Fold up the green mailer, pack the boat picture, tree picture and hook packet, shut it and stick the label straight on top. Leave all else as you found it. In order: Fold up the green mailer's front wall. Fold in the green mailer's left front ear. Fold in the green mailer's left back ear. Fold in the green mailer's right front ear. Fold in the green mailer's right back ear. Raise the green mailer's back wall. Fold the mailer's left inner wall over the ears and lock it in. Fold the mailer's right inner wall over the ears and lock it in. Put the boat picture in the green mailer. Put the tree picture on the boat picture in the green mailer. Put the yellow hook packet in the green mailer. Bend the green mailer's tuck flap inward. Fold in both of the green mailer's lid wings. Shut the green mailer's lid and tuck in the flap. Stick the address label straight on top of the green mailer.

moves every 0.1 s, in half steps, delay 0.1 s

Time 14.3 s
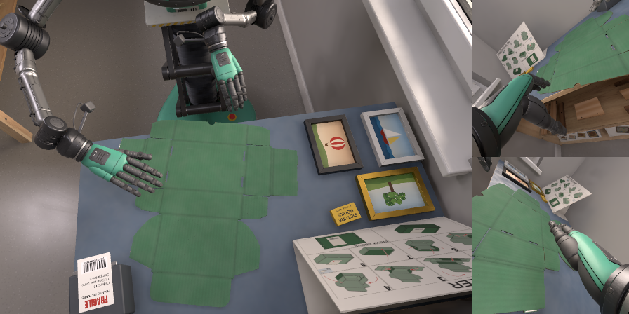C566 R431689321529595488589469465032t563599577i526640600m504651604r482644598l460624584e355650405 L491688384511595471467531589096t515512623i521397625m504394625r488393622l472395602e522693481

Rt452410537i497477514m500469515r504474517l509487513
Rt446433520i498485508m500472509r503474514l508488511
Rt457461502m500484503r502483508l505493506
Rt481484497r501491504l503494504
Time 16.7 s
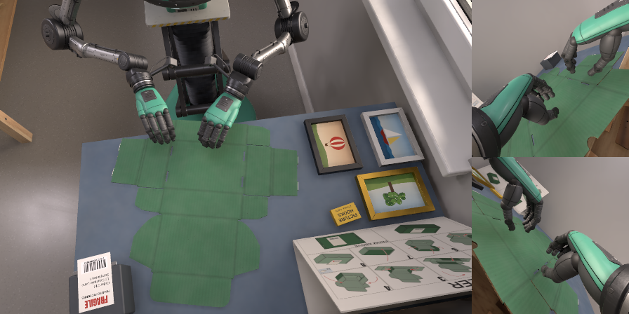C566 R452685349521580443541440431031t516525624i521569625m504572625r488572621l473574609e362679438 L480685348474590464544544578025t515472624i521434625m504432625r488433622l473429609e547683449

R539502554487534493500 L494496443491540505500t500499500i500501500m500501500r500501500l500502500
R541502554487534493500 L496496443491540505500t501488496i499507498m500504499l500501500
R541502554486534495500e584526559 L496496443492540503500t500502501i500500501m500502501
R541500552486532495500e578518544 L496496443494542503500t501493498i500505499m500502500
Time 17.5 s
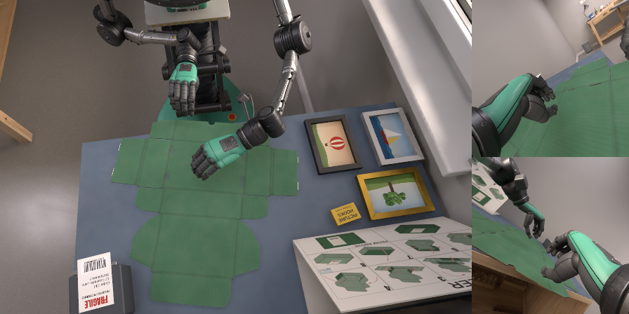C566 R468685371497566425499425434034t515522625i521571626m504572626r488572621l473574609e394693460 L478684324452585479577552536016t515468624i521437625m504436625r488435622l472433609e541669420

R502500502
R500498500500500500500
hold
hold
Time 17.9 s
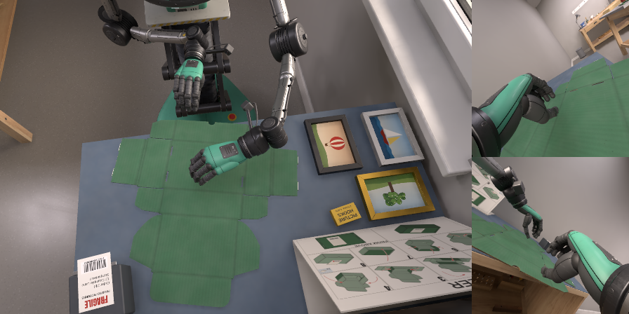C566 R469685373494564424495423436034t515522625i521571626m504572626r488572621l473574609e397693461 L478683322451585480579553531020t515470624i521436625m504436625r488435622l472433609e539666417

B500503497
B501512488
B502526474
B503539460
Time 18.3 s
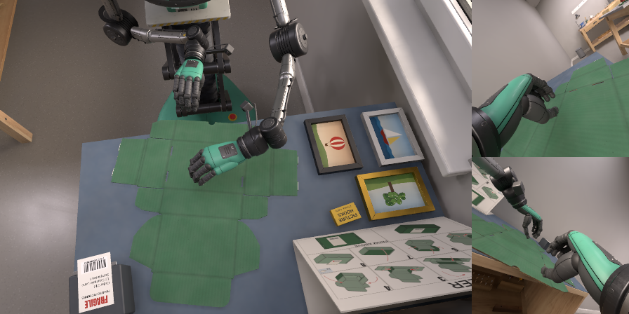C566 R469685373494564424494423436034t515522625i521571626m504572626r488572621l473574609e398693462 L477684322451585481579553531020t515470624i521436625m504436625r488435622l472433609e540666416

B504549451
B505552448
B505550450
B504541458
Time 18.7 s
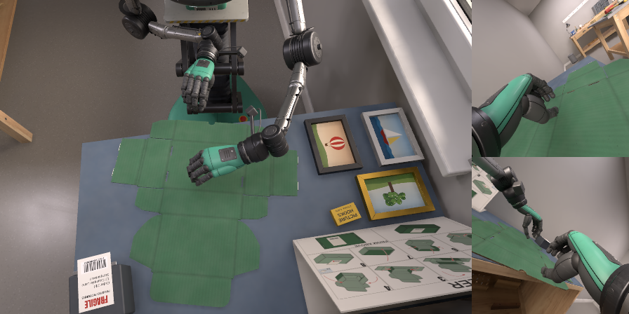C566 R476684373484564425487423437034t515522625i521571626m504572626r488572621l473574609e415693470 L477683322449585487582553521020t515470624i521436625m504436625r488435622l472433609e550666407

B502528471
hold
hold
hold
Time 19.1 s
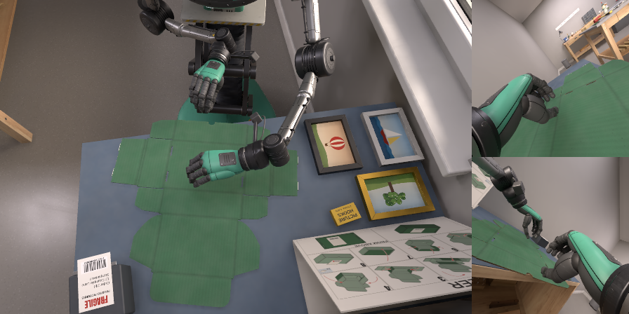C566 R480685372477564427482423438034t515522625i521571626m504572626r488572621l473574609e427693474 L476684321447585492584553514020t515470624i521436625m504436625r488435622l472433609e556666400

hold
hold
hold
hold
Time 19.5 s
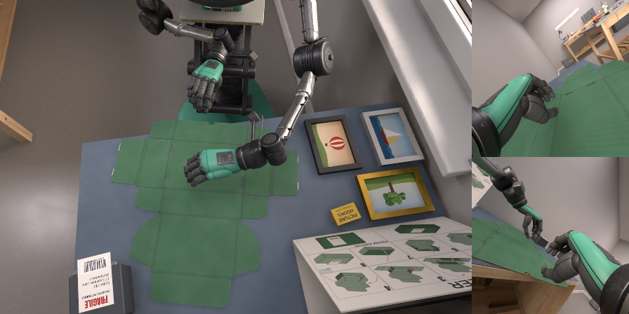C566 R479685373478564427481423438034t515522625i521571626m504572626r488572621l473574609e427693474 L475684321448585492584553513020t515470624i521436625m504436625r488435622l472433609e556666400

hold
R472530501500484500500 L489508507500484500500
R450560499500470500500 L485518513500470500500
R441574492500466500500 L482526516500466498500
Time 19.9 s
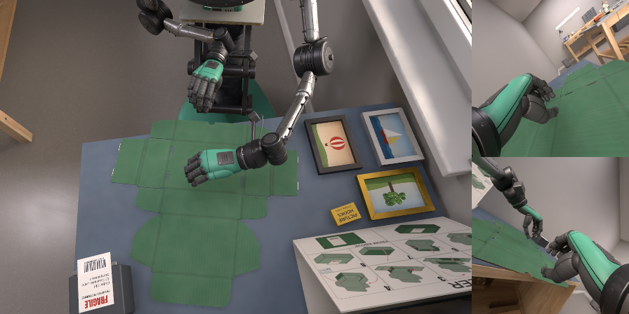C566 R477686373480564426483423438034t515522625i521571626m504572626r488572621l473574609e424693475 L475684321448585490583553516020t515470624i521436625m504436625r488435622l472433609e557667401

R454562481500474500500 L482524514500474500500
R473534469500484500500 L491532507500484500500
R490506463 L498538504
R499494474 L500540500
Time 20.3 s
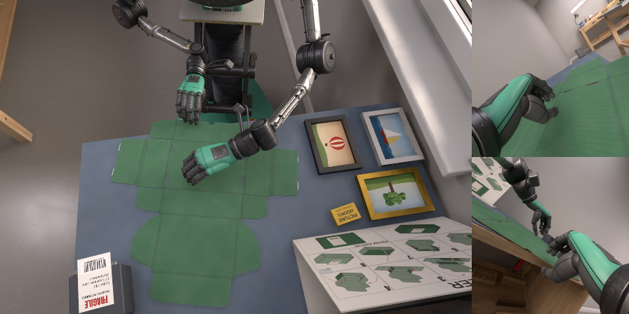C566 R469698370493564424495423436034t515522625i521571626m504572626r488572621l473574609e404688475 L472689324451585481579553531020t515470624i521436625m504436625r488435622l472433609e560673408

R499492488 L500536502
R498482496502500500500 L500522500
R499466494506498499500 L500518502t500504501
R499458488510498499500 Lt500507502
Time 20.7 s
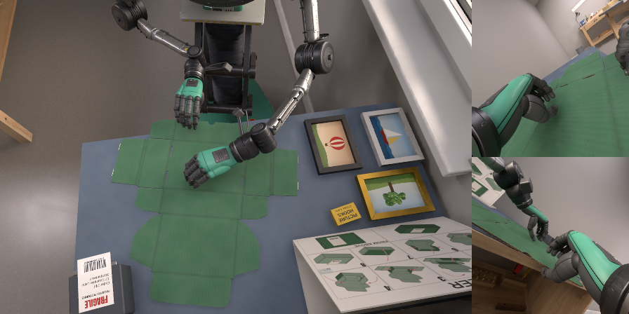C566 R468697366495564424496423436034t515522625i521571626m504572626r488572621l473574609e405688473 L472695323451585480578553532016t515466623i521436625m504436625r488435622l472433609e559675409

R498458482510498499500e502504476 Lt500509502
R498458476508498499500t501504499 Lt500511503
R497462470508498499500t501506499 Lt500513503
R498464464508498501500t502508499 Lt500516504
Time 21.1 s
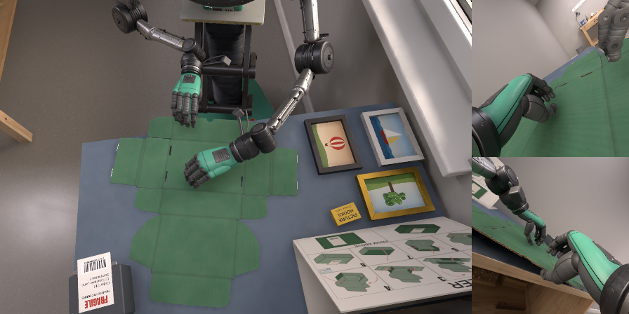C566 R468689363496569428496428431040t514516625i521571626m504572626r488572621l473574609e405689469 L472695323451585480578553532012t515462622i521436625m504436625r488435622l472433609e559675409

R496468461508498501500t502510499 Lt501518504
R496472459506498501500t502511499 Lt501520505
R496478457506498499500t501505500i500496500m500496500r500497500l500498500 Lt502522505
R495484453506498499500t501508499i500496499m500498499r500492500l500492500 Lt502524505
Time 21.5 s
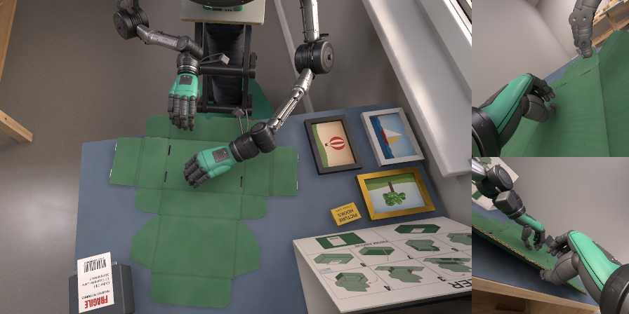C566 R468683357497573432498432427040t515516625i521571626m504572626r488572621l473574609e407690462 L472694323450584479578554532011t514462622i521436625m504436625r488435622l472433609e559675409

R495492453506498499500t502523495i500489497m500495498r500493500 Lt503524504
R495498455506498501500t503540488i500483494m500492497 Lt503525504
R497504455506498501500t505549480i499479492m500489496e498494462 Lt503526503
R497508455506498501500t503533486i499489496m500494498 Lt503527503
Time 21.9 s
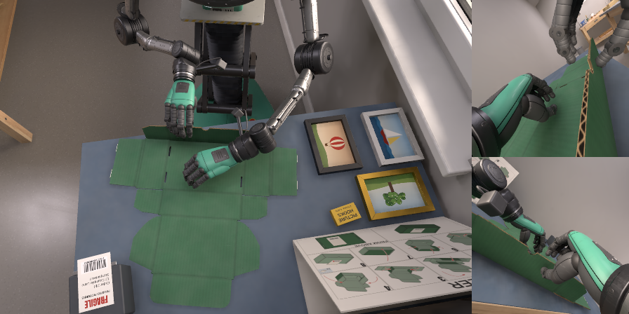C566 R467681350499576435498435424029t515521624i521562624m504567624r488565621l472567609e409690454 L472694323450584479578554531014t514464623i521436625m504436625r488435622l472433609e559675409

R495516455506498501500t501509496i500497499m500499500 Lt502525502
R496524459506498499500t499477509i501511504m500507504r500502500l500502500 Lt502525502
R498522464506498499500 Lt502526502
R500516478t499481506r500502500l500502500
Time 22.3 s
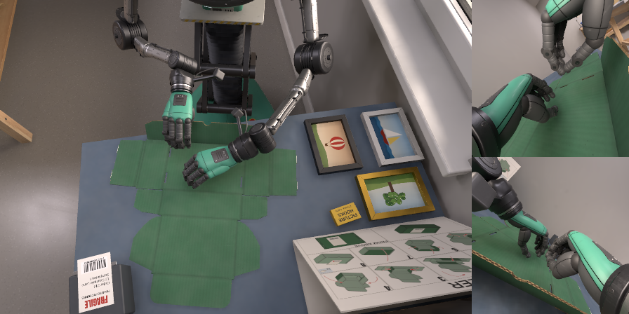C566 R466683342499579438500438421000t516548616i520557622m504560622r488564621l472567609e409689448 L471694323450584479578554532018t515468624i521436625m504436625r488435622l472433609e559675409

Lt502526502
Rt500499500 Lt502527502
hold
R500500500 Lt502528502
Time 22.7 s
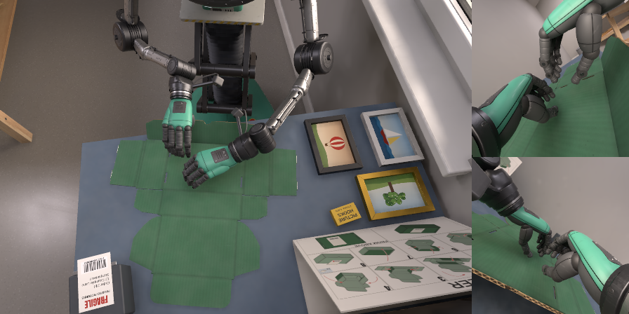C566 R466686338500580440500440420025t515527624i521567626m504566625r488567621l472569609e409689446 L471694323450584479578554531018t515469624i521436625m504436625r488435622l472433609e559675409

hold
hold
Lt502528502
hold
Lt502529502
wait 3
R502500496
hold
Lt502528501
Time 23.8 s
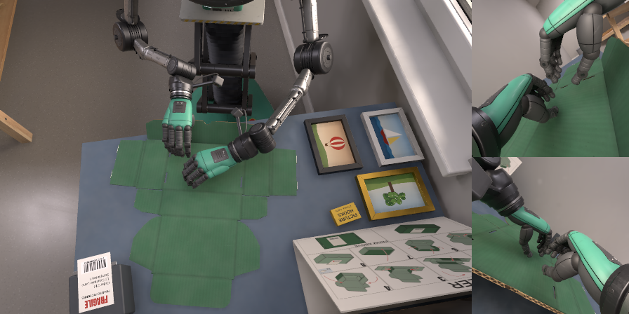C566 R466686338500580440500440420024t515527624i521567626m504566625r488567621l472569609e409689446 L471694323450584479578554531019t515470624i521436625m504436625r488435622l472433609e559675409

hold
hold
R501492508511494493500
R500486518522488486500
R502482522526486481500
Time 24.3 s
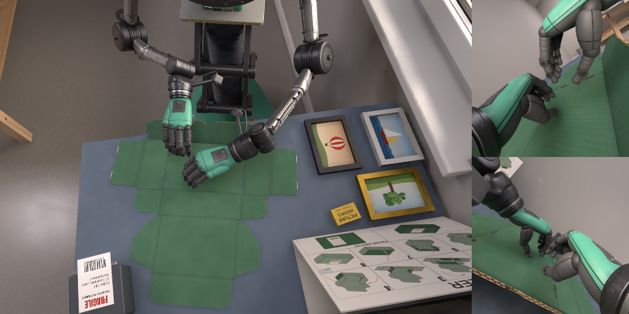C566 R467685339504582443500443418024t515527624i521567626m504566625r488567621l472569609e409688446 L471694323450584479578554531019t515470624i521436625m504436625r488435622l472433609e559675409

R508488521526488479500
R514492518527490477500
R520496518527492477500
R520496518527492477500 Lt502527502
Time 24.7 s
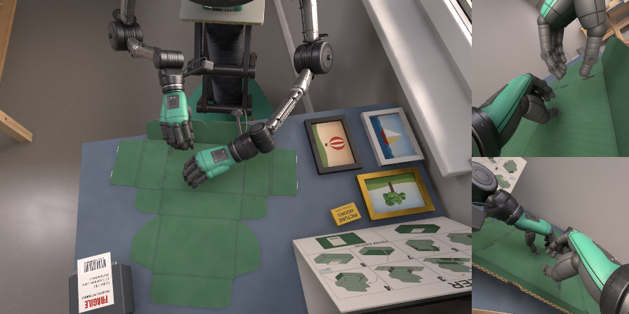C566 R469683344521589460500459409024t515527624i521567626m504566625r488567621l472569609e406687444 L471694323450584479578554531019t515470624i521436625m504436625r488435622l472433609e559675409

R516500518527492477500
R506506519527494477500e492496499
R496512520525496476500
R490514521525498474500
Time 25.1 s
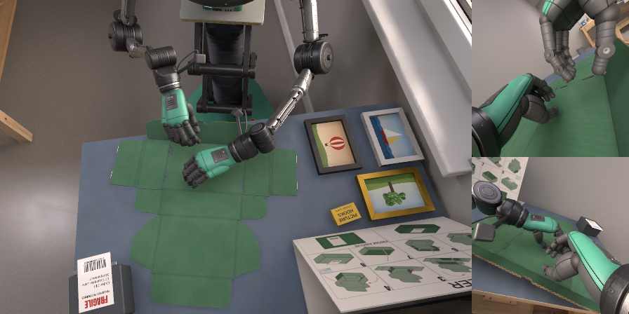C566 R472683348536590475499474404024t515527624i521567626m504566625r488567621l472569609e407686443 L471694323450584479578554531019t515470624i521436625m504436625r488435622l472433609e559675409

R490514521525498476500 Lt501526502
R495510514518498484500
hold
hold
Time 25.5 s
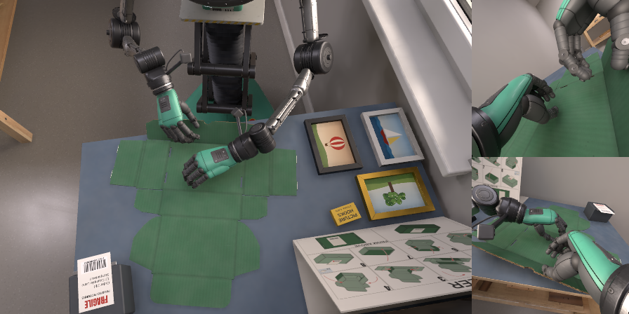C566 R471686353550586490498490401024t515527624i521567626m504566625r488567621l472569609e405686445 L471694323450584479578554531019t515470624i521436625m504436625r488435622l472433609e559675409

hold
R499474494489502509500t500497500i500503500m500503500r500503500l500503500
R499450492480502516500
R500442498474502519500m500503500 Lt501525502
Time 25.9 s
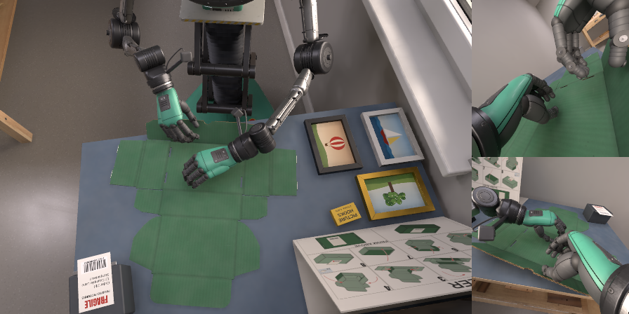C566 R471682352547587486498485401027t515526624i521568626m504567625r488568621l472570609e405686445 L471694323450584479578554531019t515470624i521436625m504436625r488435622l472433609e559675409

R503458508474504519500
R502476518474508519500
R503490526474510519500
R505498531472510521500
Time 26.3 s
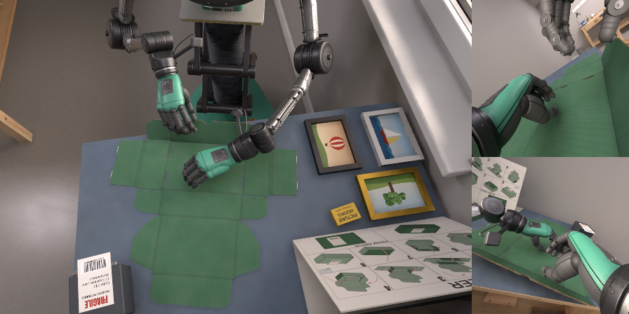C566 R470675353536589471497470405030t515524624i521570626m504569625r488570622l472571609e404686444 L471694323450584479578554531019t515470624i521436625m504436625r488435622l472433609e559675409

R505502531472510521500
R505506529472510519500
R505512529474512519500
R504522524474514519500
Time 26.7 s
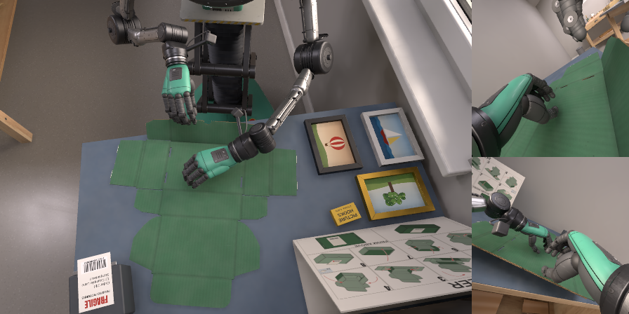C566 R470675360519584449496449414030t515524624i521570626m504570625r488570622l472571609e404688453 L471694323450584479578554531019t515470624i521436625m504436625r488435622l472433609e559675409

R504528522472514519500 Lt501524502
R504538521472514519500
R506538519474512519500e502502538 L504520502
R505526511483508512500
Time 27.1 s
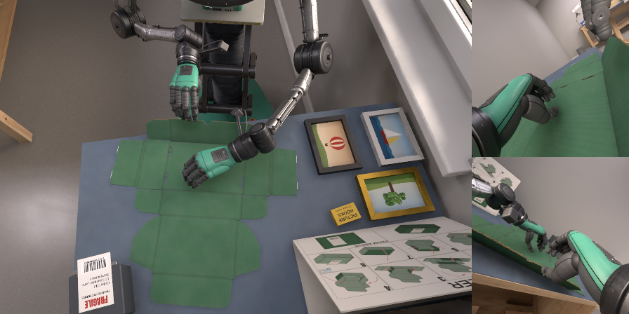C566 R470681364502575433496434425031t515524624i521570626m504570625r488570622l472572609e405689463 L471694323450584479578554531019t515470623i521436625m504436625r488435622l472433609e559675409

hold
R500502498500500502500
hold
hold
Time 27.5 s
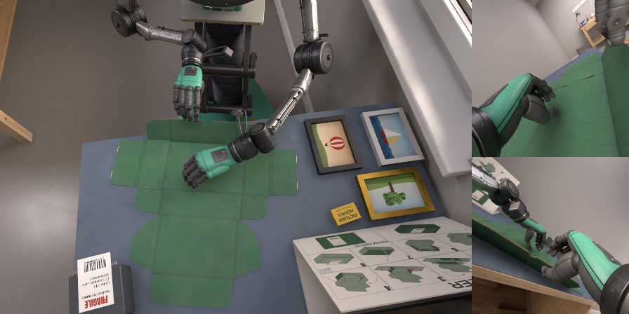C566 R471683365498571429498429429031t515524624i521570626m504570625r488570622l472572609e405689465 L471694323450584479578554532019t515470623i521436625m504436625r488435622l472433609e559675409

hold
R498512482
R497522466
R496516457502500500500 Lt501524503
R498502460504500498500
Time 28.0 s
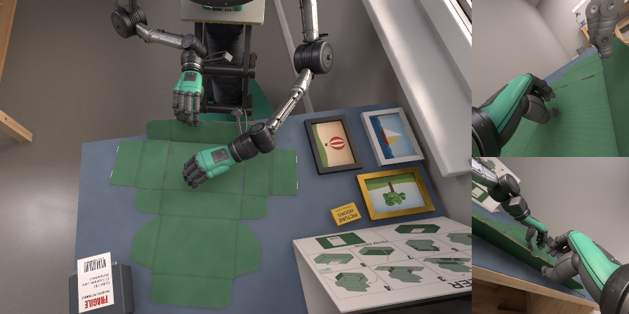C566 R470686361498571430498430429031t515524624i521570626m504570625r488570622l472572609e405689464 L471694323450584479578554532019t515470623i521436625m504436625r488435622l472433609e558675409

R500488462506498499500
R500484464506498501500
R498482464506498501500
R498486462506498501500t501502500
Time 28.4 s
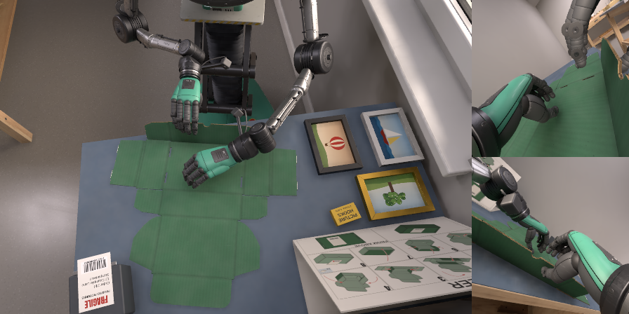C566 R470684355499573432498432427032t514523624i521570626m504570625r488570622l472572609e407690458 L471694323450584479578554531019t515469624i521436625m504436625r488435622l472433609e559675409

R498492460506498501500t501503500
R498496462506498501500e500494464 Lt500524501
R497498474t501505500
R499500486
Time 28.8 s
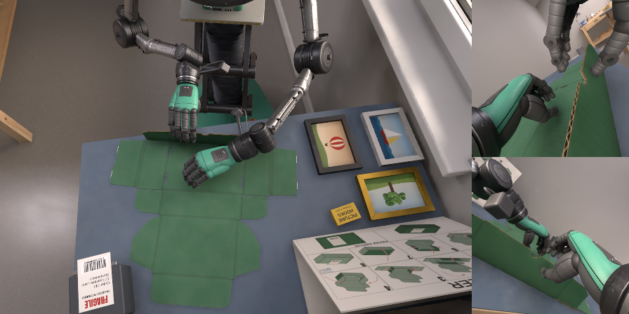C566 R470682348499576435499435424034t515521625i521570626m504570625r488570622l472572609e409689451 L471694323450584479578554531019t515469624i521436625m504436625r488435622l472433609e559675409

Rt500507499
Rt500507499
Rt500508499
R499504490t500507499i500497500m500499500r500495500l500495500
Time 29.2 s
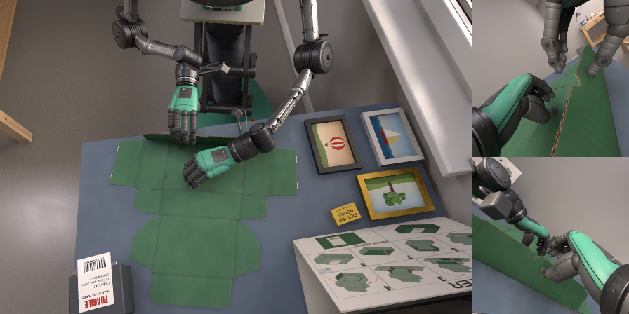C566 R470682346499577436500436423033t515521625i521570626m504570625r488570622l472572609e409689450 L471694323450584479578554531019t515470623i521436625m504436625r488435622l472433609e558675409

R498508480502498500500t500511498i500494499m500498499r500493500l500494500
R499512470504498498500i500495499
R499514466506498499500
R497516466506498501500t501510498i500498499m500498500r500503500l500503500 Lt500523502
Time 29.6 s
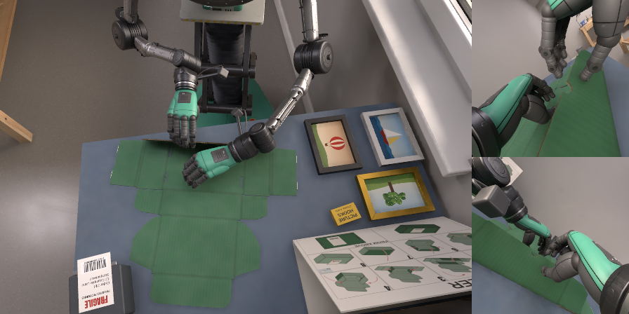C566 R470684343500578438500438422027t515525625i521564625m504568625r488563622l472566609e409689448 L471694323450584479578554531019t515470623i521436625m504436625r488435622l472433609e558675409

R497518470504498500500t501510498m500498500
R498516478502498500500t501509498i500497500m500498500 Lt500523503
Rt500497501i500503501m500500501
R499508492
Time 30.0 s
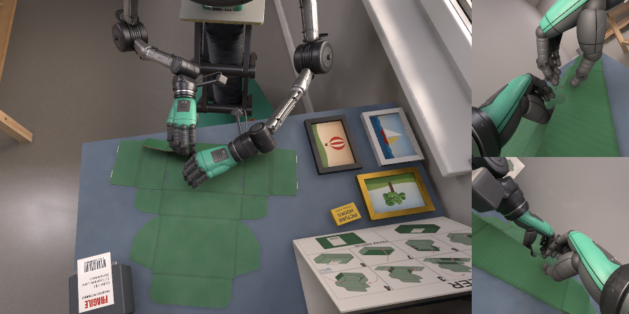C566 R469686339501580440501440420020t515530624i521563624m504566625r487566622l472569609e409688445 L471694323450584479578554531019t515469623i521436625m504436625r488435622l472433609e558675409

Rt500497501
Rt500497501
hold
hold
R498504502511496493500t501497501 Lt500524502
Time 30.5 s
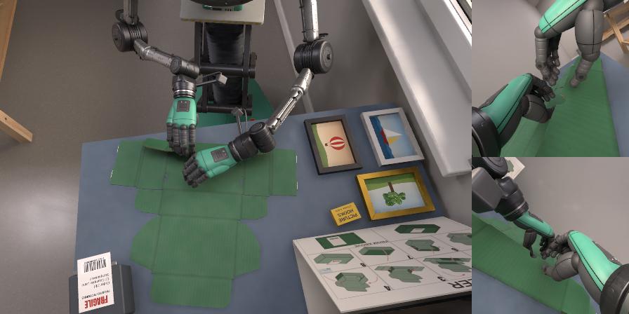C566 R469685339502580439501439420023t515528624i521566625m504567626r487567622l472569609e409688444 L471694323450584479578554531019t514469624i521436625m504436625r488435622l472433609e558675409

R497498510522490486500
R498492516528488481500
R500492520528488481500
R502494518526490479500
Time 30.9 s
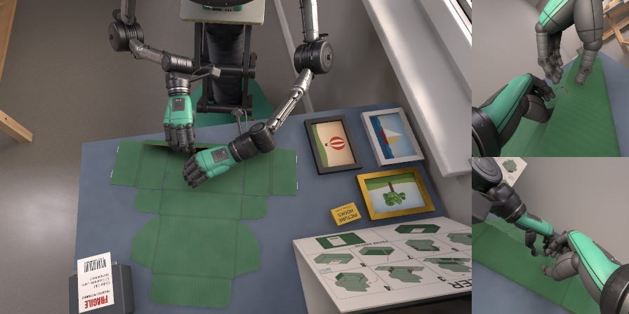C566 R469684341511586449501449414025t515526625i521566625m504566626r487567622l472569609e407687443 L471694323450584480578554532019t515469624i521436625m504436625r488435622l472433609e559675409

R502498516527490477500
R502500516527492477500t500500499e484492494
R502502516527492477500t500501499
R498506518527494475500t500502499
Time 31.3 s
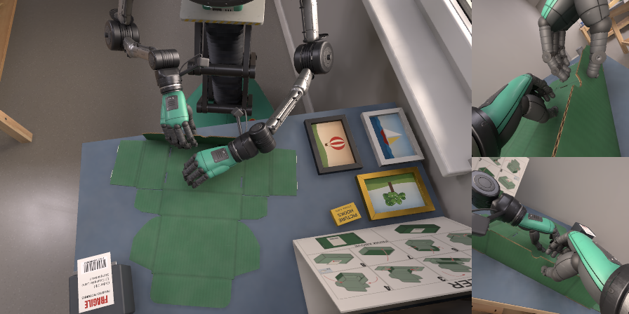C566 R470684346529590469500467405027t515524625i521566625m504566626r487567622l472569609e404685442 L471694323450584480578554532019t515469624i521436625m504436625r488435622l472433609e559675409

R494510519527496475500t500503499 Lt499524501
R492514519527498475500
R492512517525498476500t500502500
R495508512516498486500
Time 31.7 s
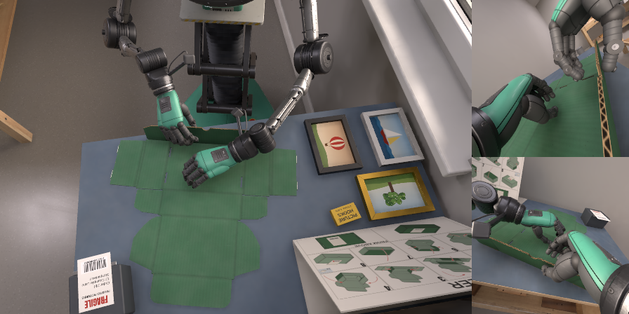C566 R470685351546588486499485401025t515527624i521566625m504566626r487567622l472569609e402685443 L471694323450584480578554532019t515470623i521436625m504436625r488435622l472433609e559675409

hold
hold
hold
hold
Le485514511
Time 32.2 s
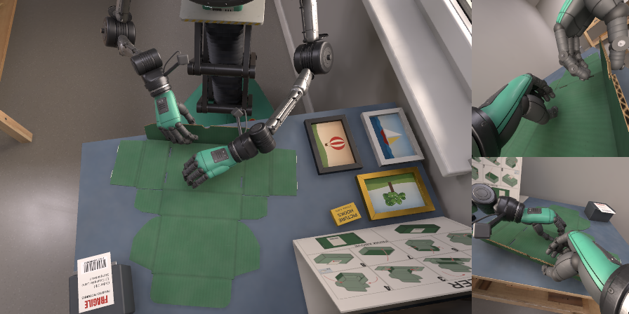C566 R470686352550586490499489401024t515527624i521566625m504566626r487567622l472569609e401685445 L471694323450584480578554532019t515470623i521436625m504436625r488435622l472433609e559675409

Le474522517
hold
L504520502t499523503
hold
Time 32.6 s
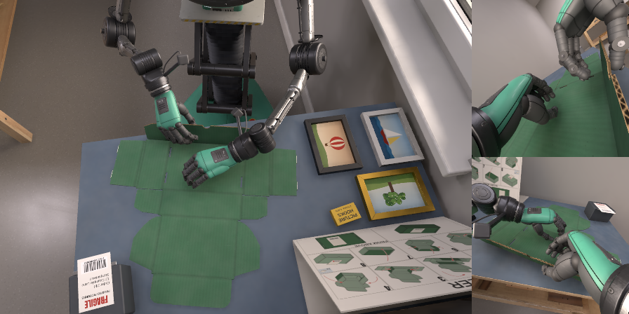C566 R470686352550586490499489401024t515527624i521566625m504566626r487567622l472569609e401685445 L471694323450584479578554531019t515470623i521436625m504436625r488435622l472433609e555677411

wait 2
R500502496t500502500i500498500m500497500r500498500l500497500
Rt500504500i500496500m500494500r500495500l500494500
R501502494t500502500i500496500r500495500
Rt500499500i500495500m500494500r500495500l500494500
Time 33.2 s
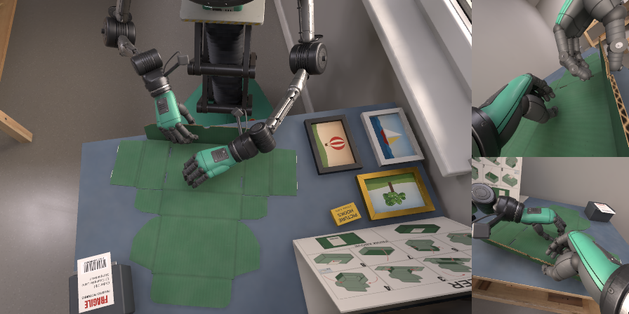C566 R470686352550586490499489401019t515529624i521563625m504562626r487563622l472565609e401685444 L471694323450584479578554531019t515469624i521436625m504436625r488435622l472433609e555677411

Ri500495500m500494500r500495500l500494500
R498500496i500495500m500494500r500495500l500494500
R499500494i500495500m500494499r500495500l500494500
Ri500495500m500494499r500495500l500494500 Lt500524502
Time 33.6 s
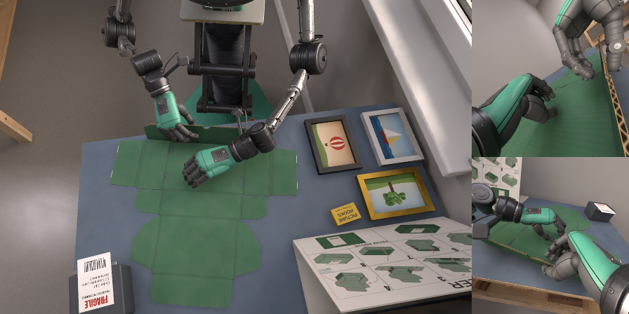C566 R470686352550586490499489401015t515527625i521558625m504555626r487557622l472558610e401685444 L471694323450584479578554531019t515469624i521436625m504436625r488435622l472433609e555677411

R500502496i500495500m500496500r500495500
R500502496t500503500i500496500m499500500r500495500
Rt501515497i500495498m500499499r500495500l501497500
Rt502530490i499489494m500495497
